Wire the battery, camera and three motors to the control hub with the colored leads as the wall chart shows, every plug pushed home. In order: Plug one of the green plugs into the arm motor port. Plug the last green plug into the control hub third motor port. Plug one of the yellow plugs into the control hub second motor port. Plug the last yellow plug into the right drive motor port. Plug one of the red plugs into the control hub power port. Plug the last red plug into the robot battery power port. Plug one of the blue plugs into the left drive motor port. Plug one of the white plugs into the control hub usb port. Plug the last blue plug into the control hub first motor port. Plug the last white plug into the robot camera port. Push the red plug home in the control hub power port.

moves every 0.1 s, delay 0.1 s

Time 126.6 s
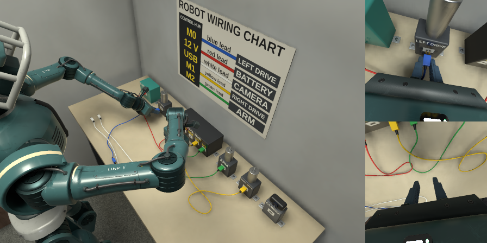C544 R491706417500600500560500420034e488633344 L463727507556571543560501420017e367652495

L505500504
L506500505
L507500506
L507500506
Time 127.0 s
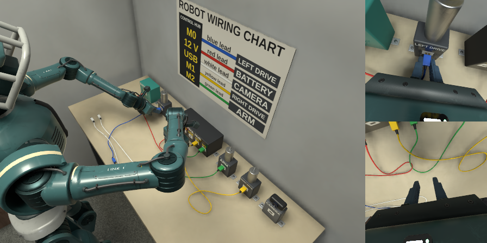C544 R491706417500600500560500420034e488633344 L464727508556571543561501420017e368652495

L508500507
L509500507
L506500505
L503500502
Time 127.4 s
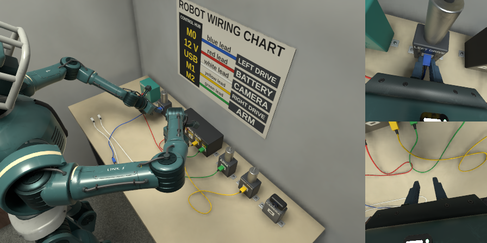C544 R491706417500600500560500420034e488633344 L465727509556571543560501420017e370652494

L501500501
L499500499
hold
R500500500
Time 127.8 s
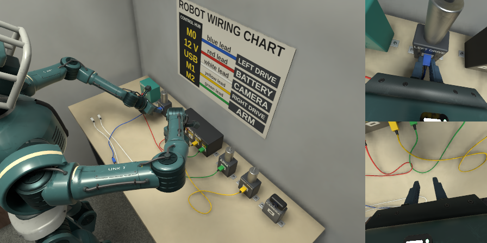C544 R491706417500600500560500420034e488633344 L465727509556571543560501420017e369652495

hold
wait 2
L499500499500500500517
hold
hold
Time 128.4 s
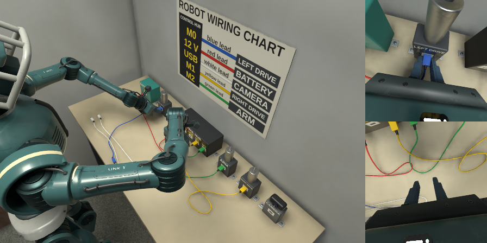C544 R491706417500600500560500420034e488633344 L465727508556571543560501420025e369652495

hold
R492502506507502499500 L496494497
R478504517519506497500 L489483492
R468504525529509495500 L483474489
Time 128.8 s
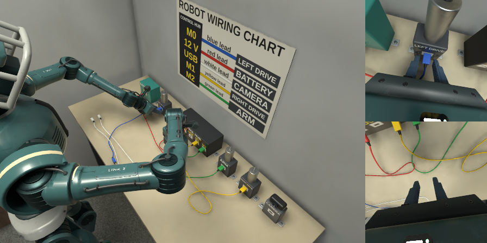C544 R489707419501600507558505419034e488634343 L464726507556571543560501420034e368652495

R464502528533510494500 L479473488e480482510
R465501528532509493500 L476478490499497501500
R468501526530508491500 L473484493498493502500
R470500525528508490500 L468489496496487505500
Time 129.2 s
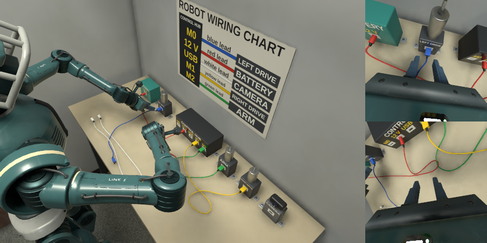C544 R474708429513587548550536421034e488639334 L454716503555571544562500422034e360645499

R472498522525508490500 L459494498492478508500
R477498519521507490500 L452498500489471509500
R483498514516505492500 L446502501487467509500
R490498509511503494500 L444504501486466508500
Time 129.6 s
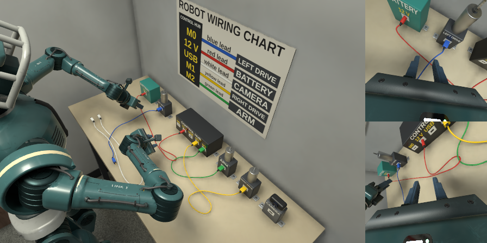C544 R463708438529564571548554431034e485655335 L437713502532581549584500446034e355643500

R496498504 L444504500485466507500
R499500501502500499500 L444504499484466505500e472495503
R500500500 L445504499483467503500
L446504499483467501500
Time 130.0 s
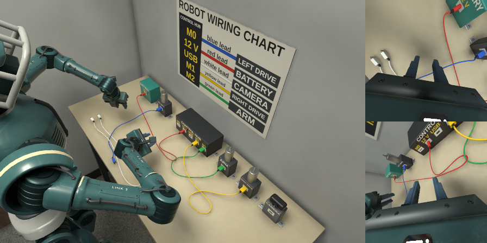C544 R462707439532558575549557435034e483660336 L414715501504593538600500490034e345642501

L446503498484466499500
L448503497484467497500
L451504497485467495500
L455507498486469494500
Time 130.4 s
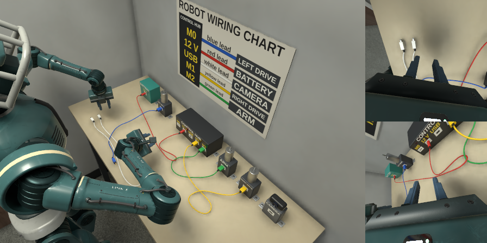C544 R462707439532558575549557435034e483660335 L392716500495599514593500537034e326640500

L459510499490476495500
L465513500494485496500
L473515499497494498500
L480515500
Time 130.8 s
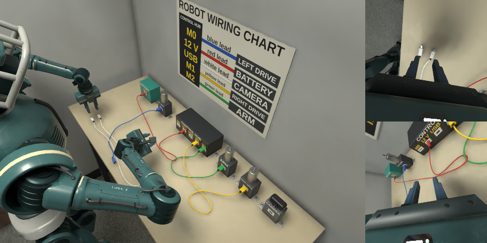C544 R461707439532558575549557435034e483660335 L376720499500600500578500563034e308637494

L488512501500500500500
L492508501
hold
hold
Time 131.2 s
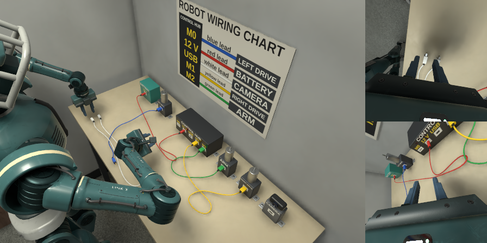C544 R462707439532558575549557435034e483660335 L372725499500600500577500563034e304637492

hold
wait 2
L501508500
L501516500
L500519500
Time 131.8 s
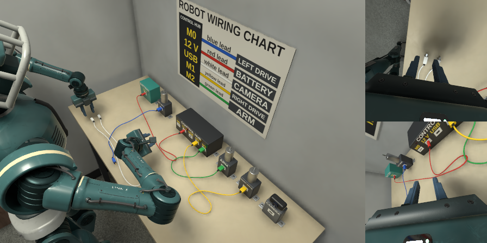C544 R462707439532558575549557435034e483660335 L372726499500600500577500563034e305637492

L500516501
L500515500
L500513500
L500508500
